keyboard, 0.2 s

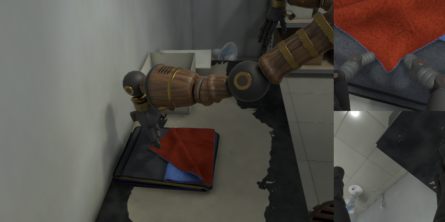R 463 622 1413, 0 100 0, -82 0 -58, 126, tips 0 -75 145, 23 74 147, 0 74 147, -23 74 147. L -84 703 814, 20 98 3, 2 2 -100, 39, tips 0 29 145, 23 -102 129, 0 -27 147, -23 -101 131. Camera 1511, -4 58 81, 100 8 0

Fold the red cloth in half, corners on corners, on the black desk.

L> d2 f8 w1 e2 x1
